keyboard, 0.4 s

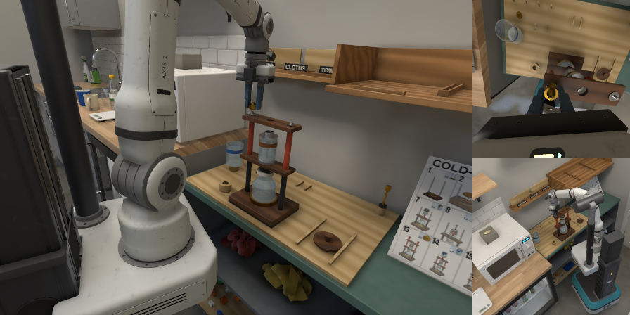R 60 162 803, 0 100 1, 85 1 -53, 27. Base. Camera 520, 1 40 92, 100 -4 0

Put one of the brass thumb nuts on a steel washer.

> f8 x12
